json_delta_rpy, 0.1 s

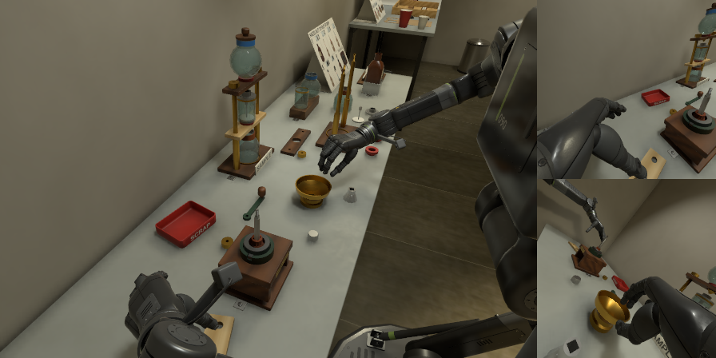R 345 -306 87, 42 42 -81, 57 57 59, 28, tips 15 25 124, 24 68 125, 6 68 125, -10 41 66, -22 39 59. L 517 252 163, -5 -56 -83, -92 34 -17, 96, tips 15 12 123, 21 -106 124, 4 -106 125, -13 -107 122, -28 -104 102. Base. Camera 311 547 650, 20 -79 -58, -96 -26 2

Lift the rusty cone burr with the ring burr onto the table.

{"right": {"position": {"x": -1.4, "y": -1.6, "z": 6.5}}}
